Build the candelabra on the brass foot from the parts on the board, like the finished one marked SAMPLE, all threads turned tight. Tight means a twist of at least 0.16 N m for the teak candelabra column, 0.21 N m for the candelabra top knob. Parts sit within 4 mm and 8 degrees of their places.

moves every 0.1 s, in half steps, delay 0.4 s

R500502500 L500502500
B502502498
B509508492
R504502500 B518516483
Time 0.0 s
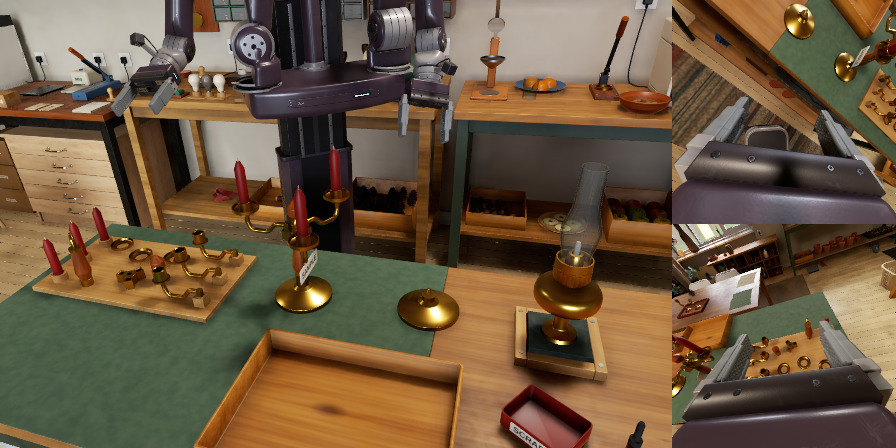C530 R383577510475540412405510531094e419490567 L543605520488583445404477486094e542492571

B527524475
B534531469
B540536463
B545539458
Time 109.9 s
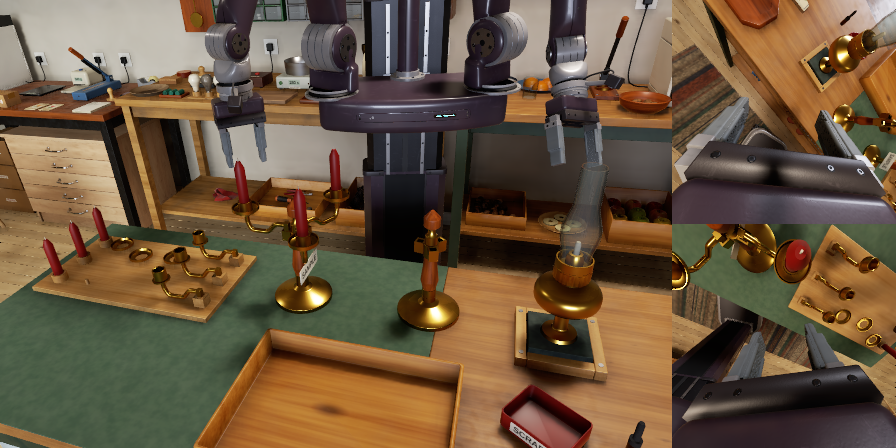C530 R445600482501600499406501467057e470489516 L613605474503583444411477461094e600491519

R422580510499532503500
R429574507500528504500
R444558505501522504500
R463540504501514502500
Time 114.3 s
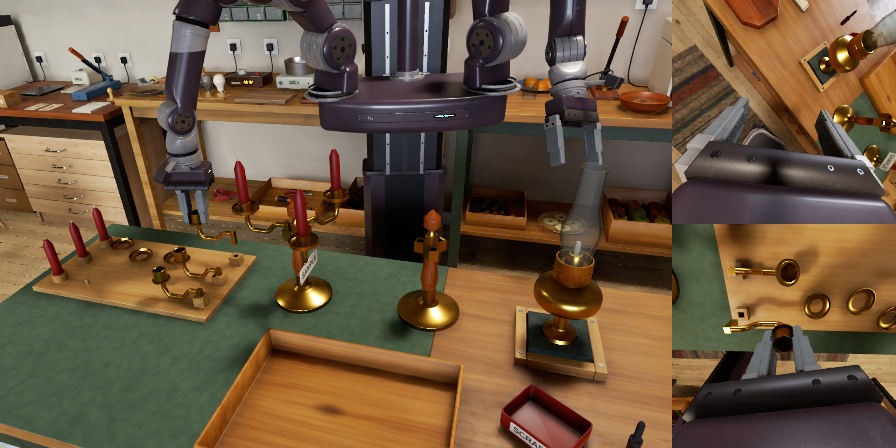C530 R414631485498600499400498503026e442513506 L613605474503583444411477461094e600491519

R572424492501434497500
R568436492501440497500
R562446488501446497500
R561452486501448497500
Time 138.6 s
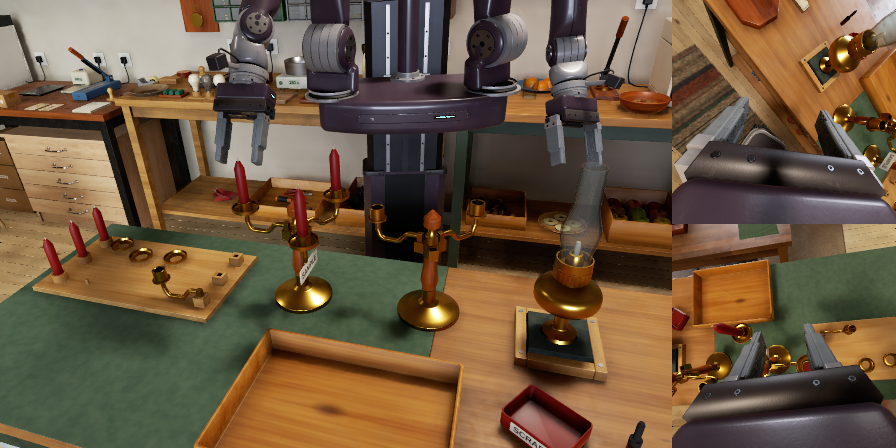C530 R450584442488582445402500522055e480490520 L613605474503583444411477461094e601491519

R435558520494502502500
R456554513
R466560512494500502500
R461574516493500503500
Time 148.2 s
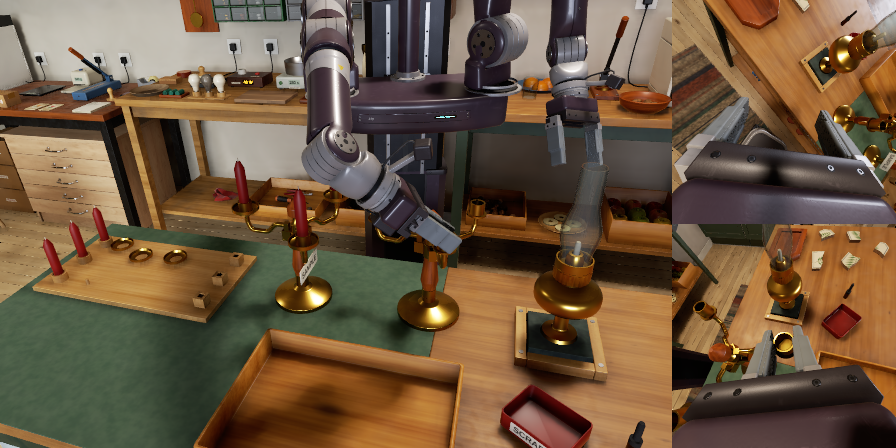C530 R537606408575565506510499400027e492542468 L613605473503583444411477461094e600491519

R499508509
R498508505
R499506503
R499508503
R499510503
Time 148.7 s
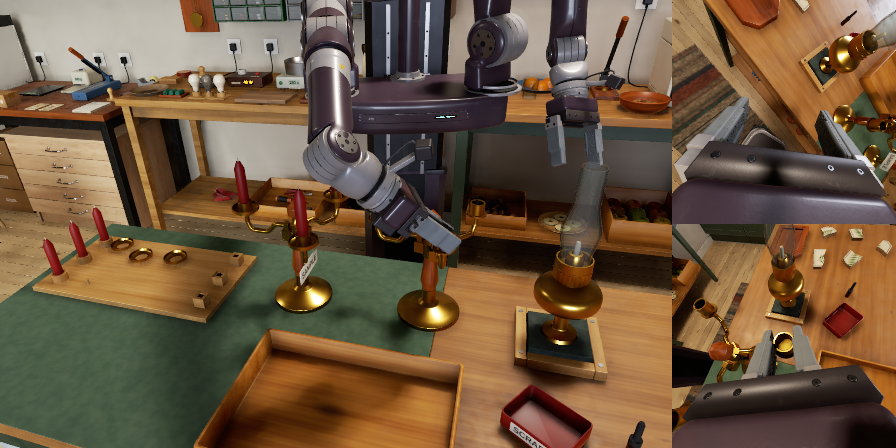C530 R537607409575566507510498401027e492542468 L613605474503583444411477461094e600491519

R499510503
R499510503
R499512503
R499512503
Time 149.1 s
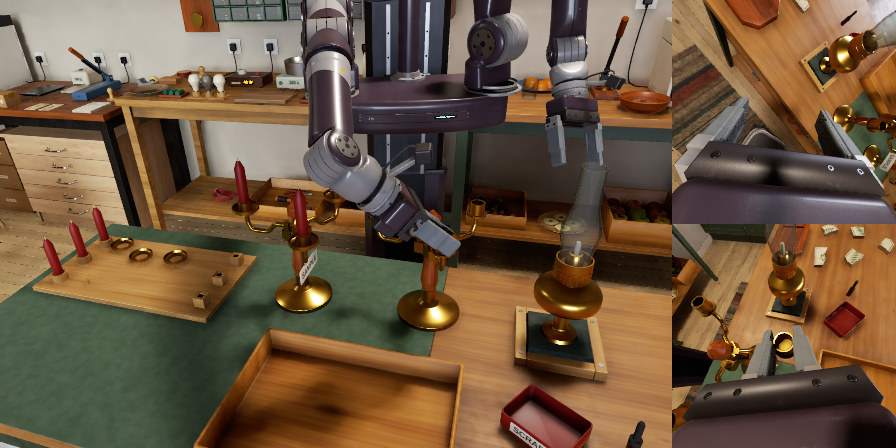C530 R537608409575566507511498401027e492542468 L613605473503583444411477461094e600491519

R499510503
R499508503
R499506503
hold
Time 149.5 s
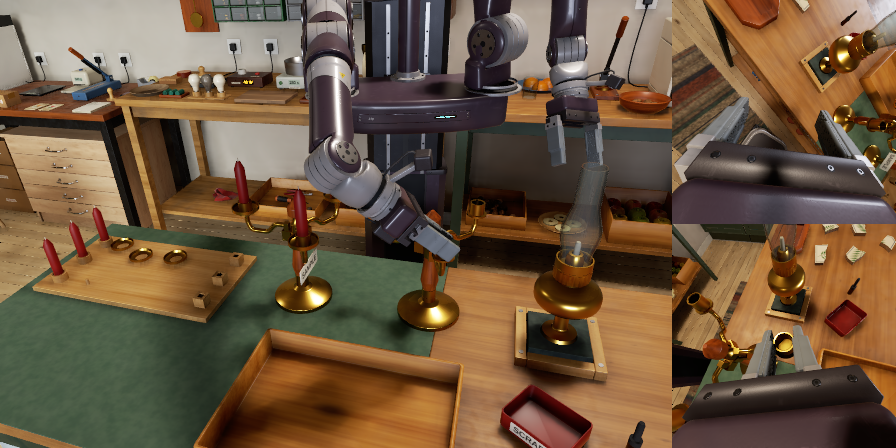C530 R537611410575566507511499401027e492544468 L613605474503583444411477461094e600491519

hold
hold
hold
R499502503
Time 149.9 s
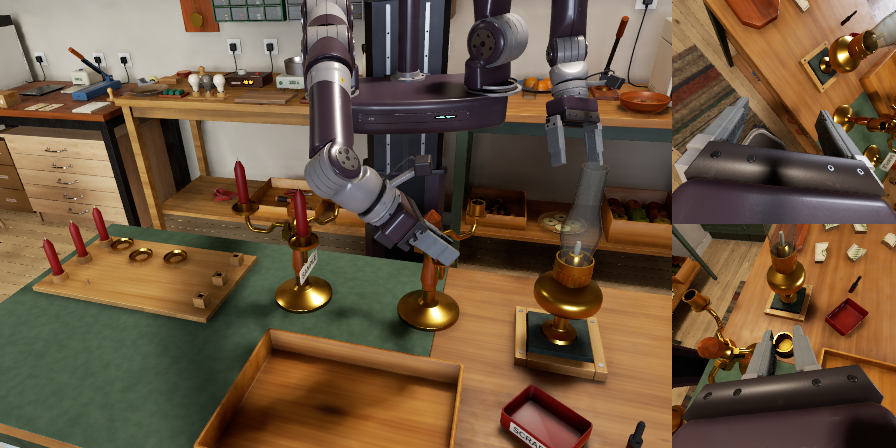C530 R537612410575566507511499401027e492545468 L613605474503583444411477461094e600491519

hold
hold
R499504503498500501519
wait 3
R496486501
R489462500
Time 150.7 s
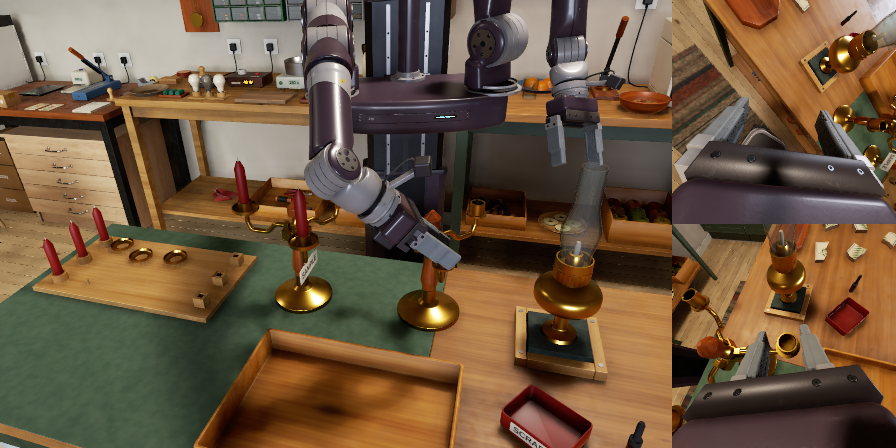C530 R537613410575566507510498401046e492545468 L613605474503583444411477461094e600491519

R470444495503508501500
R445442487507524506500
R425448480512538508500
R412458475514544507500
R403472474515550509504e464462523 Le498496501
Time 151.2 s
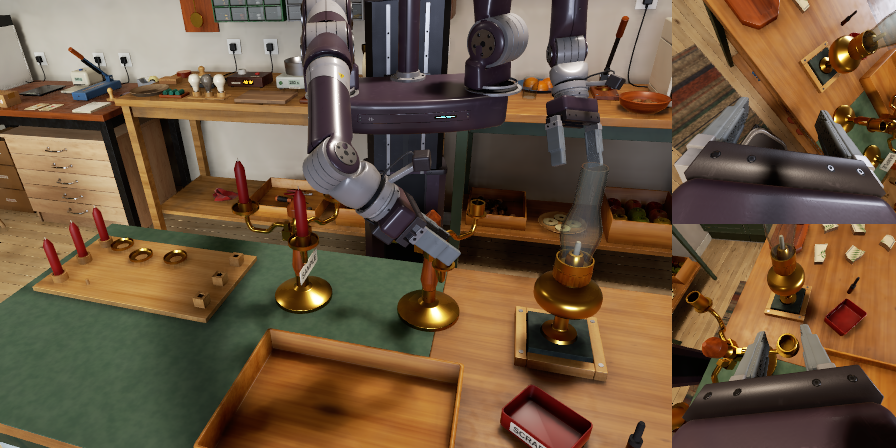C530 R537611409575566507510498401046e491542468 L613605473503583444411477461094e600491519

R400484478513552510500
R398494483513552510505
R396502488512550508500
R398508494510548509505
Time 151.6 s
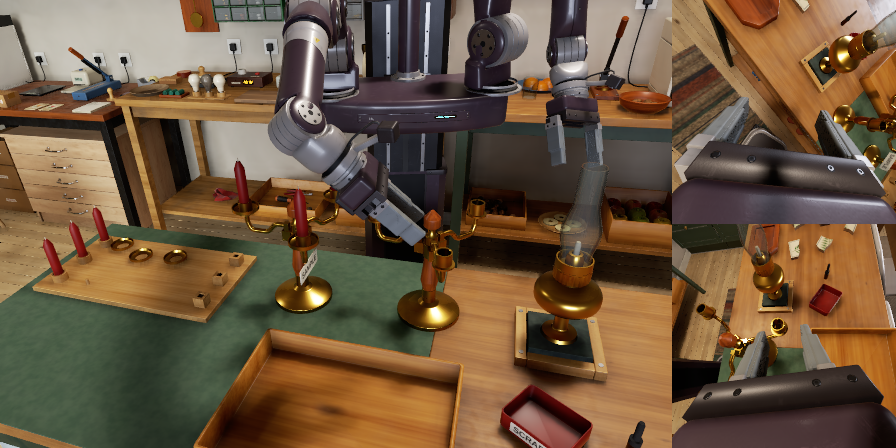C530 R521598405571570493485506401046e485531472 L613605474503583444411477461094e600491519

R405512495509544507500
R410514497509542507504
R412518501509542507500
R407522509509546507505
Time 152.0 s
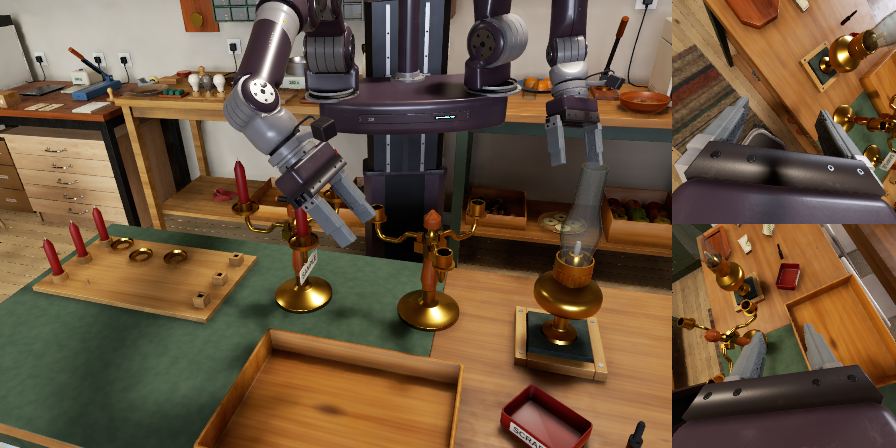C530 R499596401560576475448513415055e477525477 L613605474503583444411477461094e601491519

R398528520507550508500
R391532529507552508500
R391538540507552508500
R396540548507552508504
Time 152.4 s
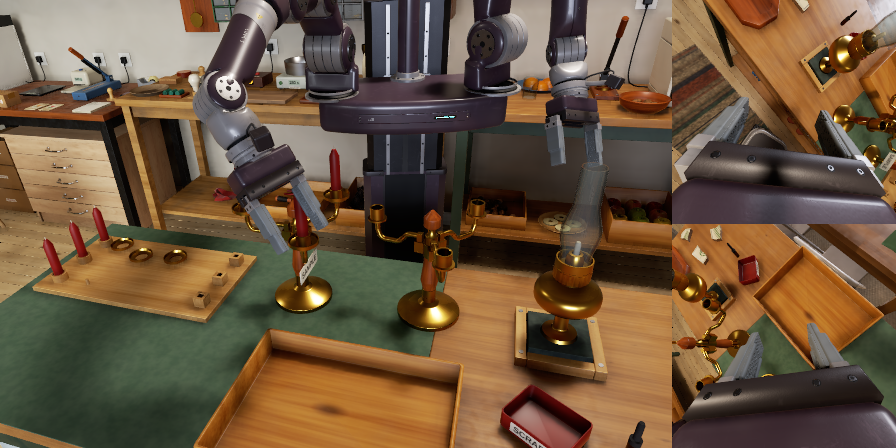C530 R479598400546581463423515438064e471522480 L613605474503583444411477461094e601491519

R400542557506550509500
R407544563503546507500
R414544565503544507500
R418544570503542507500
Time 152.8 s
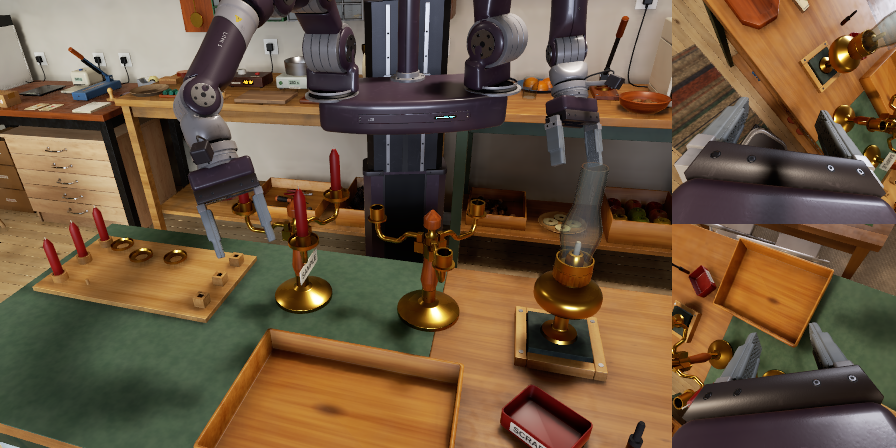C530 R459604404529585455407514467069e465519485 L613605474503583444411477461094e601491519

R420546575503544507500
R421548582502548510500
R423548587502552510500
R431546590500552511500
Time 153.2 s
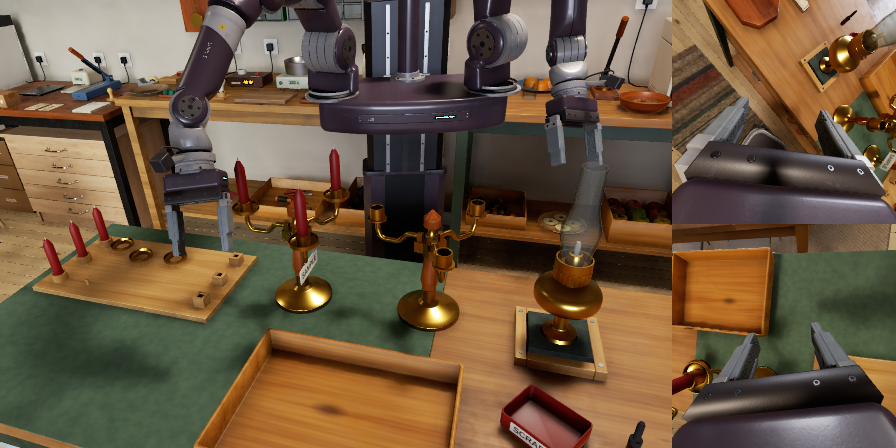C530 R436613418505587451401510507073e460519491 L613605474503583444411477461094e601491519

R440544591498552512500
R451540587498548512500
R462532578498542512500
R471530572496540512500
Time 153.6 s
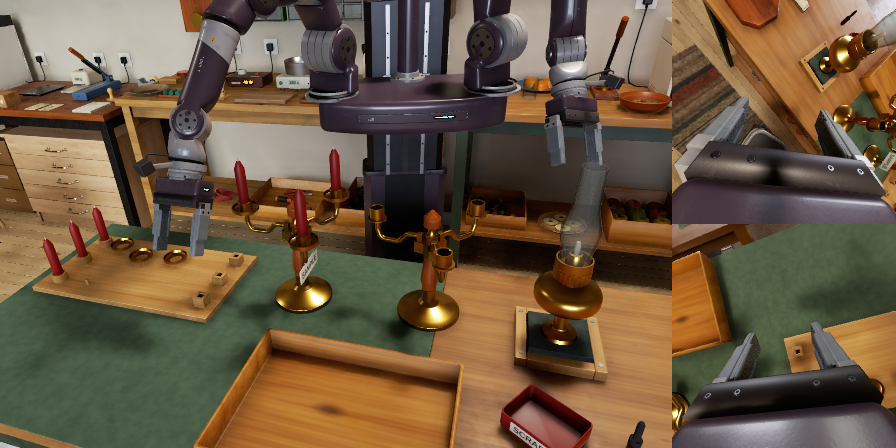C530 R419623435483587454409504542073e456521497 L613605474503583444411477461094e601491519

R471532578495544515500e513524523
R473534584495548515500e504518509
R475538583493550516500e498518501
R482542583492550518500e494524491
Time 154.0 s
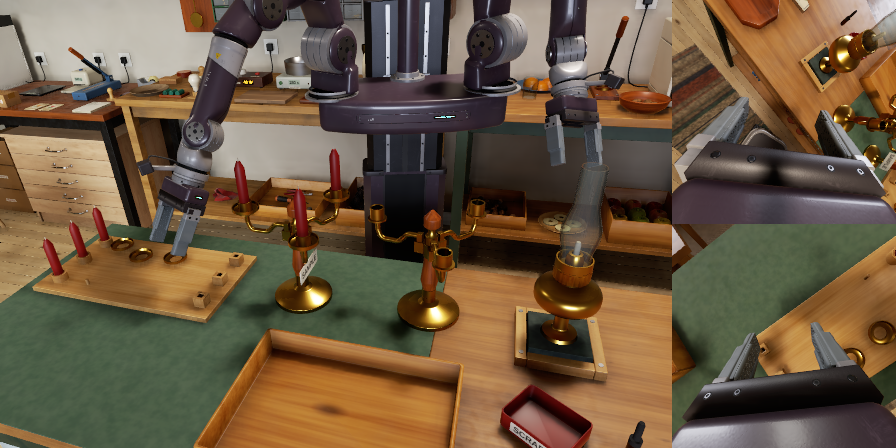C530 R407631452462584463429499571073e459528506 L613605474503583444411477461094e600491519

R490540577491548521500e495530483
R498538570493544520500e496534480 Le499496503
R501532556494536517500e496532480 Le500496500
R504522537496524512500e496522480
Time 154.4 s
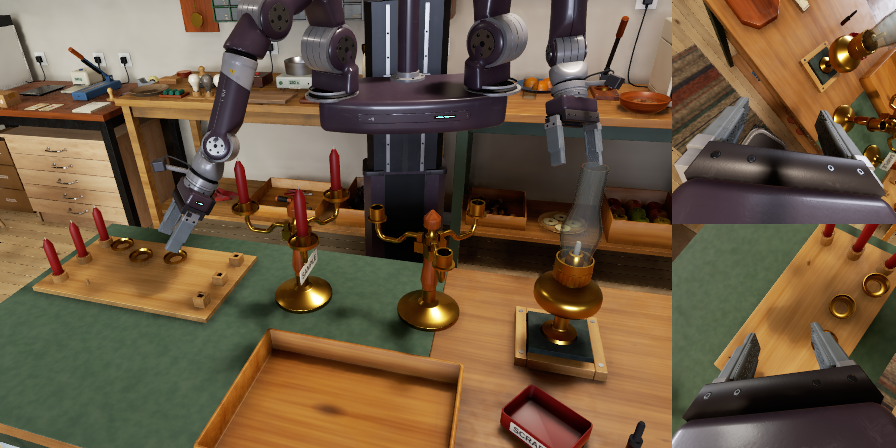C530 R401637470442578476458497591073e460534510 L613605474503583444411477461094e601491519

R502510516499510507500e500508489
R502504506
hold
hold
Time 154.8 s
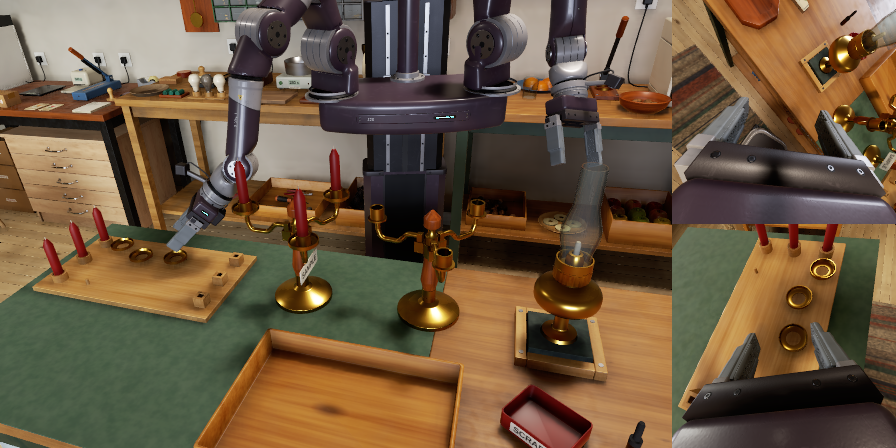C530 R400645485427568493490499599073e458542506 L613605474503583444411477461094e601491519

hold
hold
R501504497
hold
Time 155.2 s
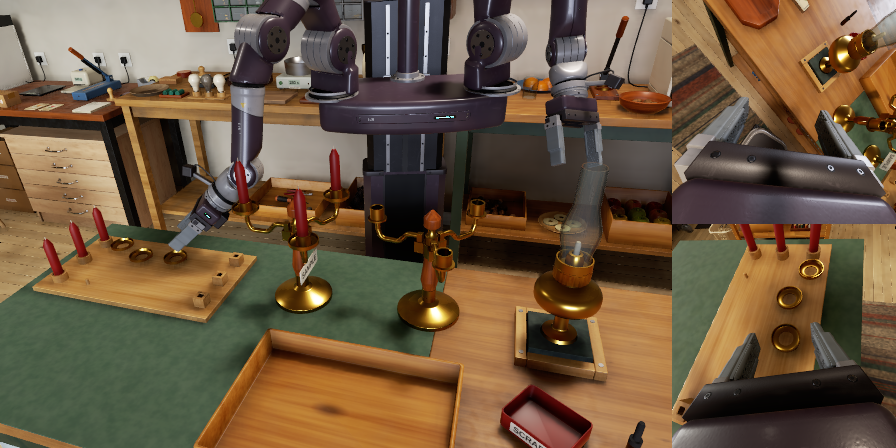C530 R400646487425566496494500600073e458543505 L613605474503583444411477461094e601491519

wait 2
R491518499500502500500
R480536499e476526488 Le499496503
R476542499
R478540500
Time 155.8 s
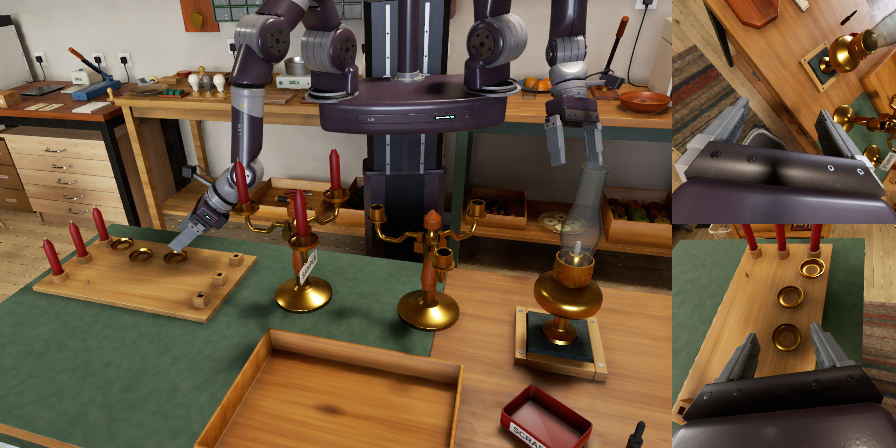C530 R400646486425566496494499600073e458543505 L613605474503583444411477461094e601491519

R482532499498500501500
R486526502
R493516503
hold
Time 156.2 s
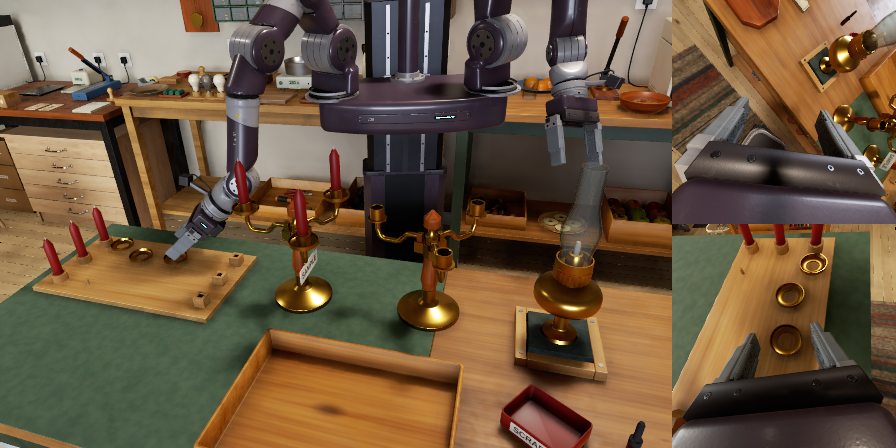C530 R396652486425566497495499600073e455549503 L613605474503583444411477461094e601491519

R503504501499500498460
R502504499499500498460
R500504500499500498460
R500504500500498500490
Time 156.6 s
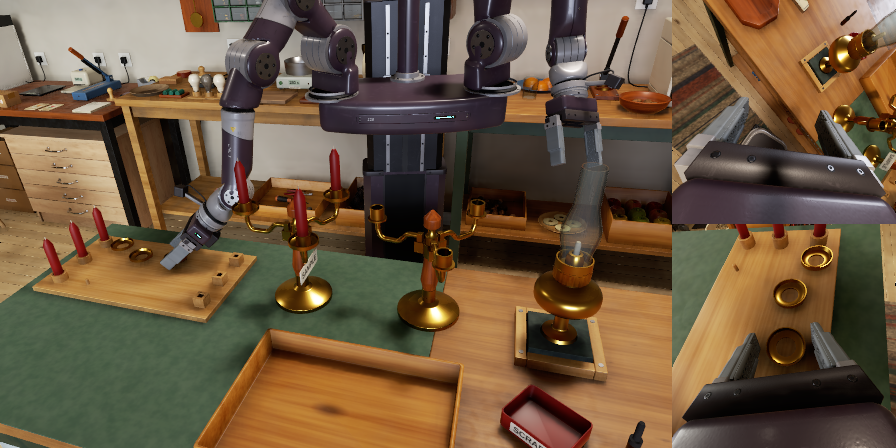C530 R393657486424565497495500600073e452555503 L613605474503583444411477461094e601491519

R500504500498500501490
R500504500497500499490
hold
hold
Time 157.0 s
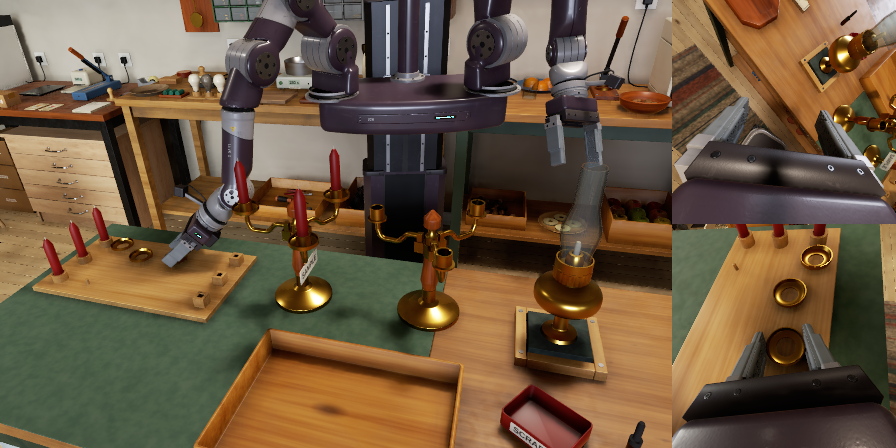C530 R393657486425566497496500600052e452554503 L613605474503583444411477461094e601491519

R500506500500500500500
hold
hold
R502482499
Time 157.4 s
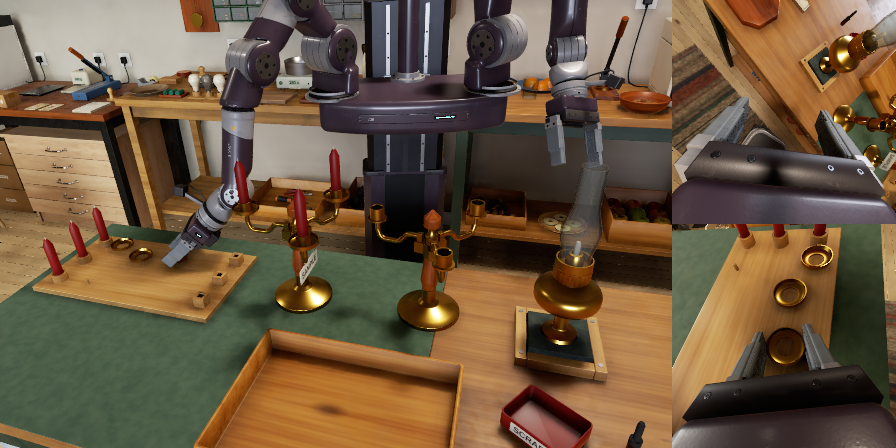C530 R393657486425566496495500600052e452554503 L613605474503583444411477461094e601491519

R504458499499498498500
R514430492499492498500 Le492498507
R526412485500488500500e520408507 Le490498508
R535402479498486501500
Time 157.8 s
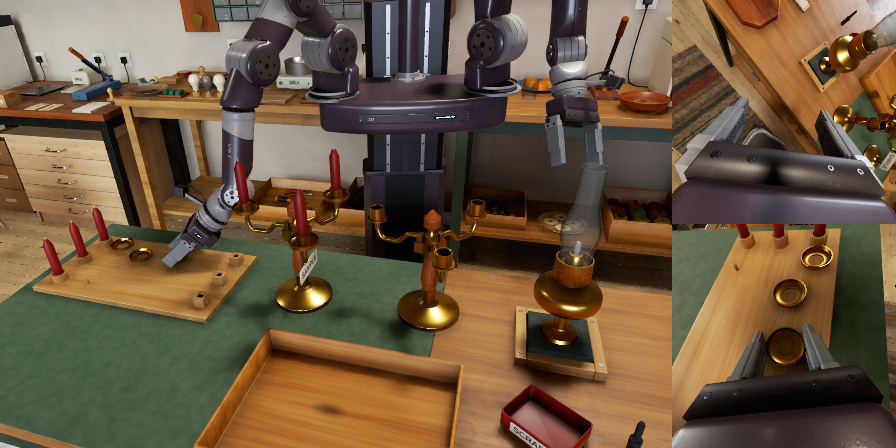C530 R393657486425566497495500600052e452555503 L613605474503583444411477461094e601491519

R542398475498482501500
R545400473500480500500
R545398473500480500500
R547398472500482500500
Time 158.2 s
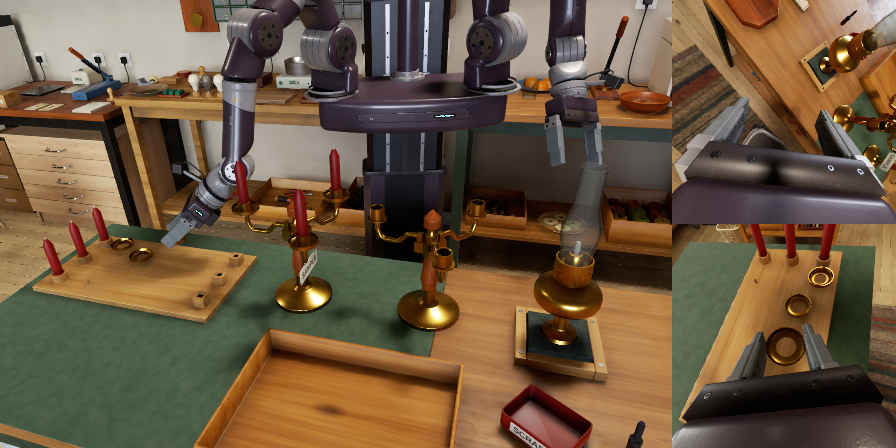C530 R397640483426566491489501599052e455540504 L613605474503583444411477461094e600491519

R547400472500482500500
R545410473500482500500
R542420477499482498500
R539426478499484498500
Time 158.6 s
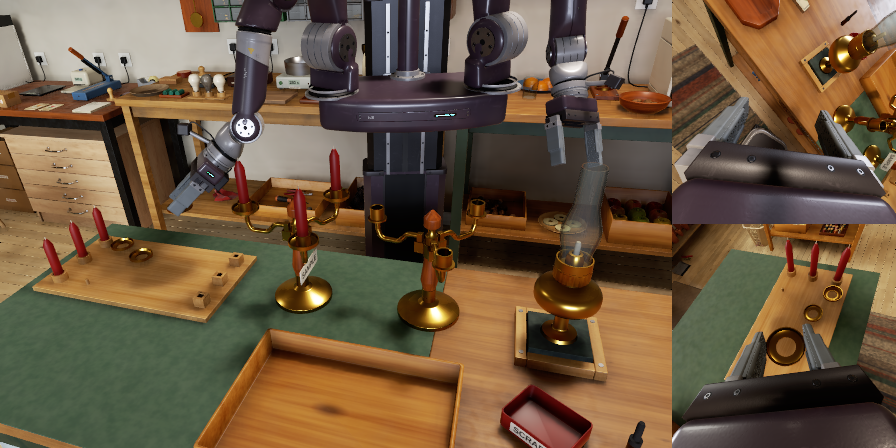C530 R407618477428566480474501597052e465520510 L613605474503583444411477461094e600491519

R540430477500484500500
R553426472500480500500
R566420465500478500500
R579428460499476498500
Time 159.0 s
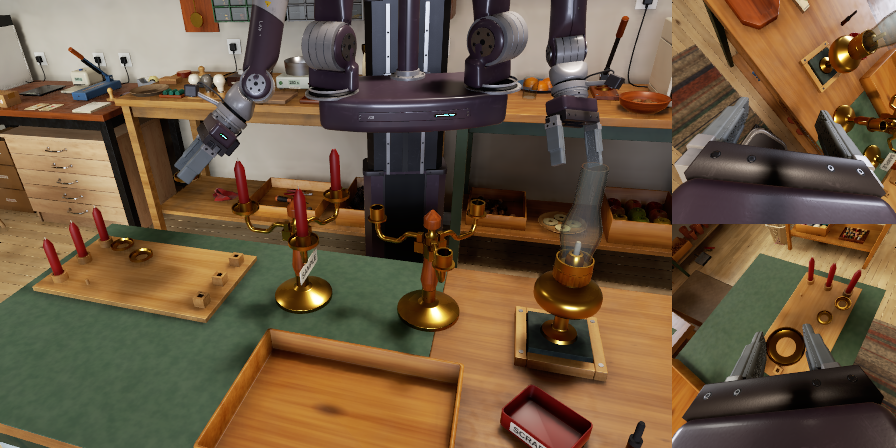C530 R416598471431566470462502592052e475504518 L613605474503583444411477461094e600491519

R587440459497474499500
R584460462497474499500
R575478466499478498500
R573490466499480498500
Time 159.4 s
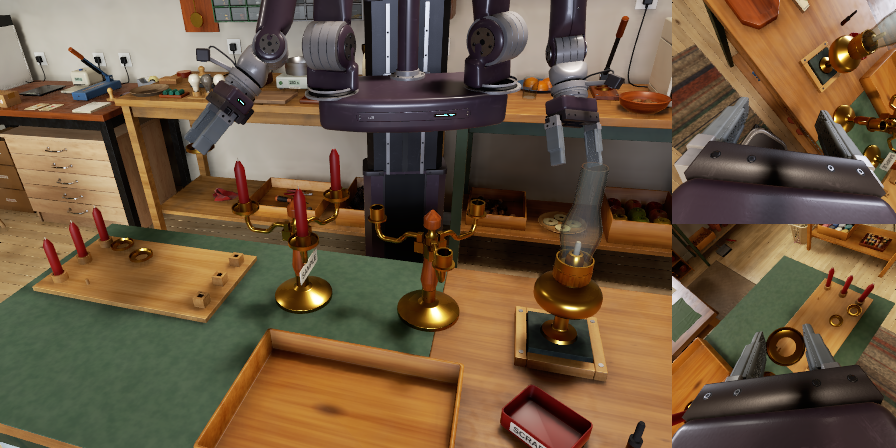C530 R426584466435566462451502587052e482491525 L613605474503583444411477461094e600491519

R580498468500478500500
R594506466500474500500
R607512466499472498500
R610520469499472496500
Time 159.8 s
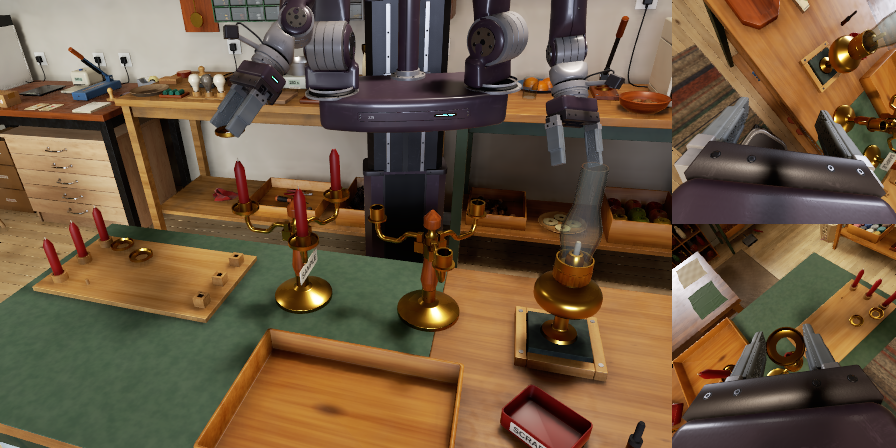C530 R446574457444566450435503576052e487484530 L613605474503583444411477461094e600491519

R606526475499472498500
R590526483499476498500
R577526488499480498500
R580534489499480498500
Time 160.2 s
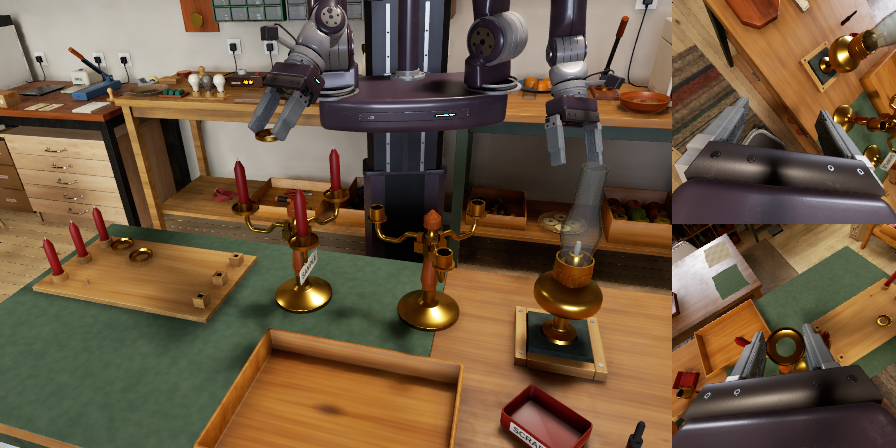C530 R466575449454565440422503563052e490484529 L613605474503583444411477461094e600491519

R591542489497476499500
R597554495497470499500
R598566502499466498500
R577574510499468498500
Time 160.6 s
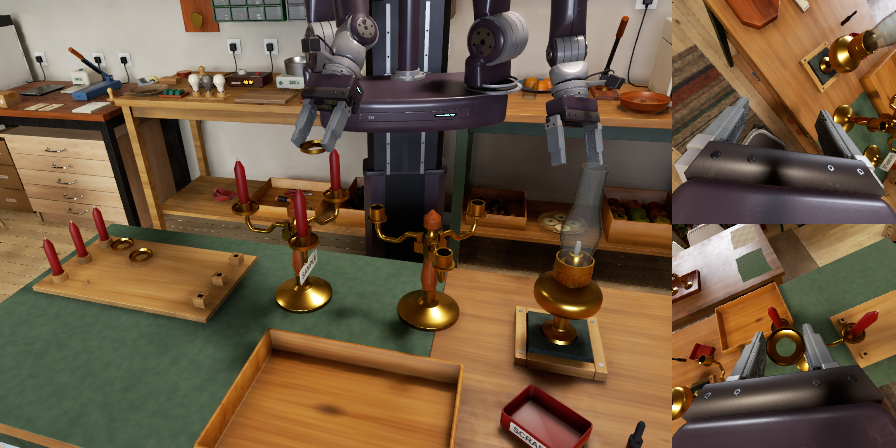C530 R485580446464565433413503550052e495487525 L613605474503583444411477461094e600491519

R553578513499472498500
R528568510499484498500
R509552505499494498500
R501528504
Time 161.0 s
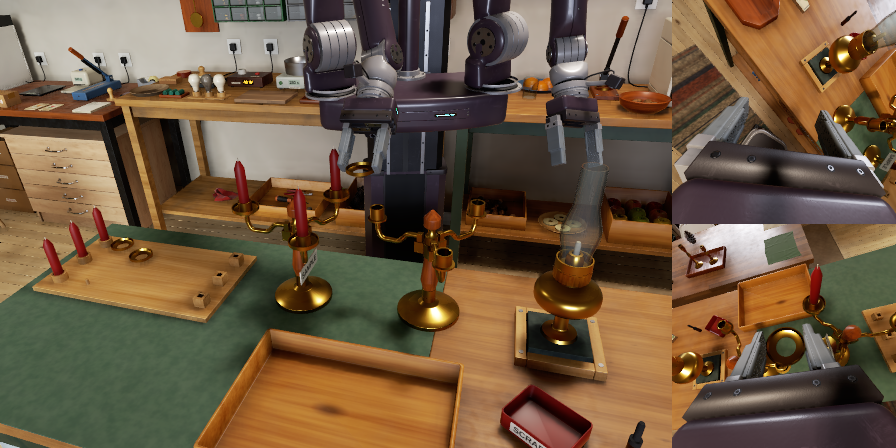C530 R505592445479565427405504530052e501494518 L613605474503583444411477461094e600491520

R499510503
hold
hold
hold
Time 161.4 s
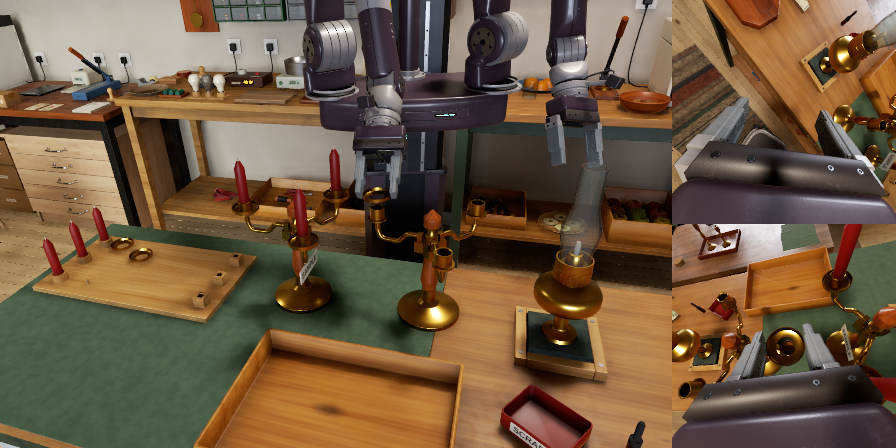C530 R510605446487564425402505521052e506504513 L613605474503583444411477461094e600491519

hold
R496502501
hold
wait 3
R497506499
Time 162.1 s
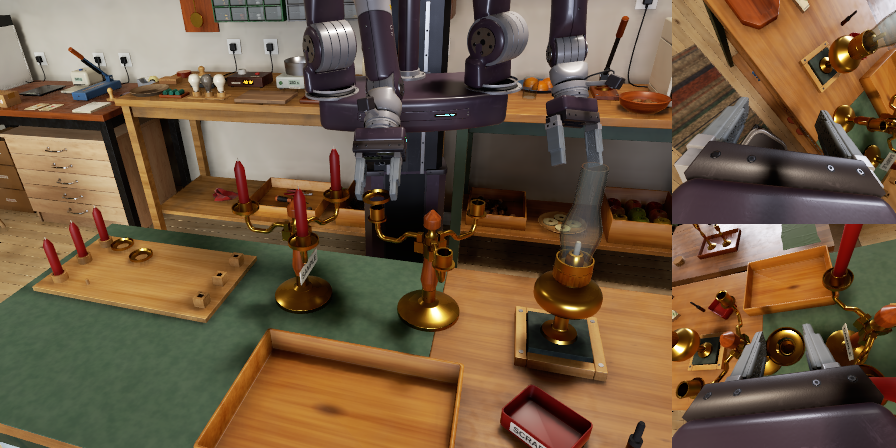C530 R510605446487564425402505521052e506505513 L613605474503583444411477461094e600491519

R499512498e503500490
R499512496e507500486
R499510496e504500490
R499510498e502500495
R498510501e501502497
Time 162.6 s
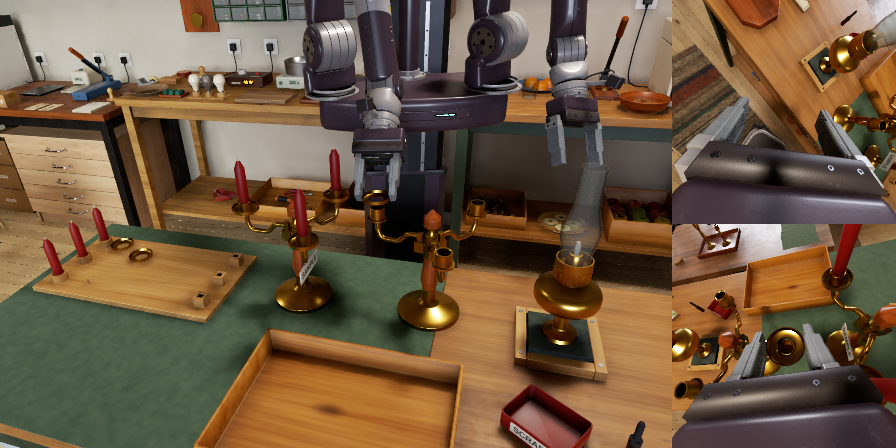C530 R510605446487564425402505521052e506505513 L613605474503583444411477461094e600491519

R499508503e502500499
R499508503501500502500
R500510500
R500512500
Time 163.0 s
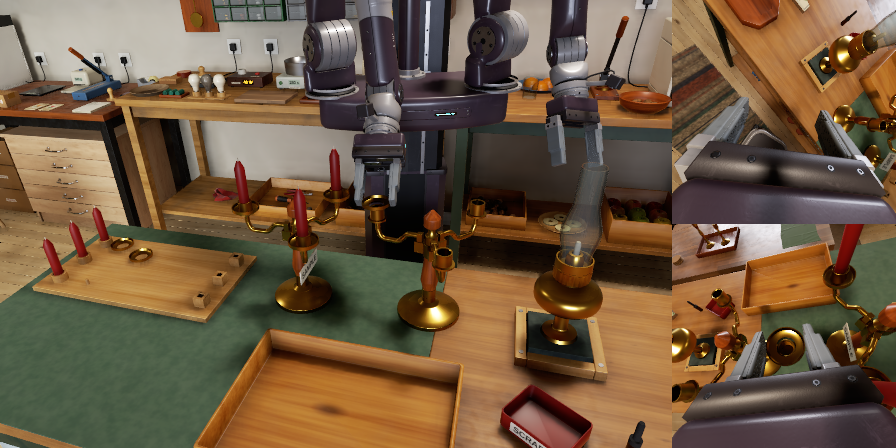C530 R510608446487565425402505521052e507506510 L613605474503583444411477461094e600491519

R498514501
R498512501
R499512503
R499512503
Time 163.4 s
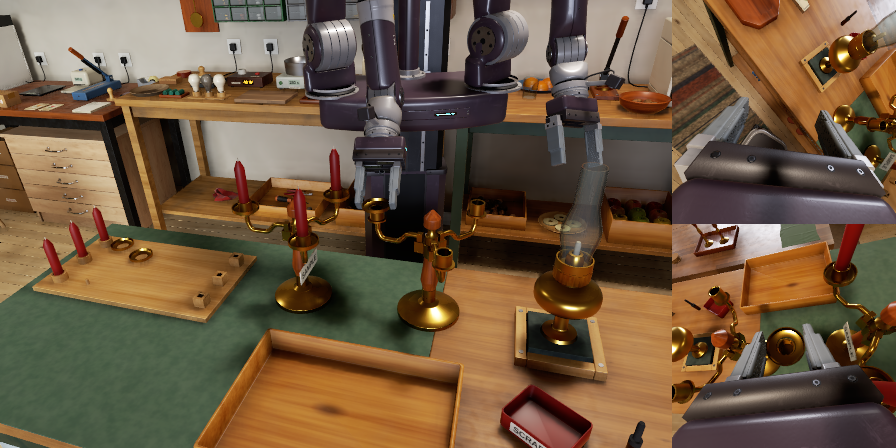C530 R510609446486565425402504521052e508507509 L613605474503583444411477461094e600491519

R498512501
R498510501
R500510500
hold
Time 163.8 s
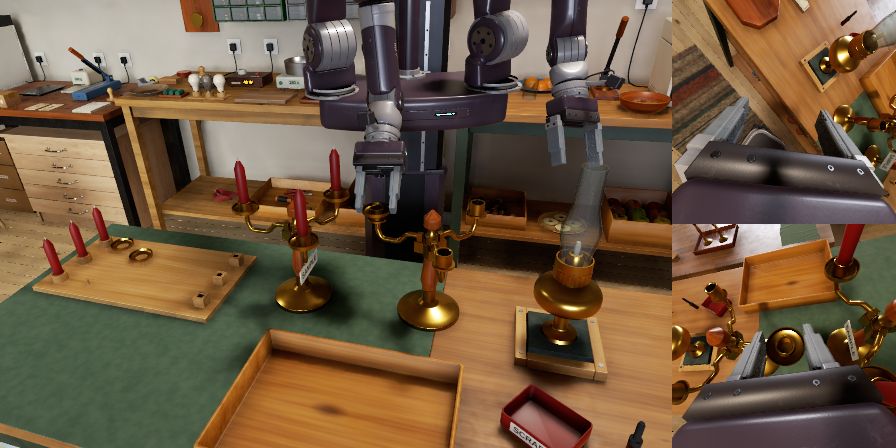C530 R510612446486565425402504521052e508509508 L613605474503583444411477461094e600491519

hold
R499502503
hold
hold
